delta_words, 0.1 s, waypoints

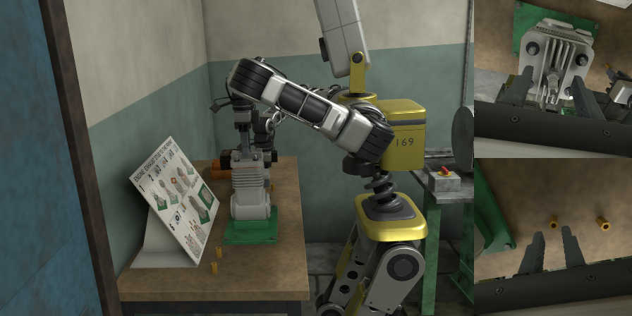R 62 549 1447, 0 100 -1, 10 1 100, 25. L 0 359 1243, 0 100 0, 10 0 99, 54. Base. Camera 616, -2 30 95, 100 8 0

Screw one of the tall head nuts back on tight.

R up 1 L up 18 tipaway 0 open 1 B500500500
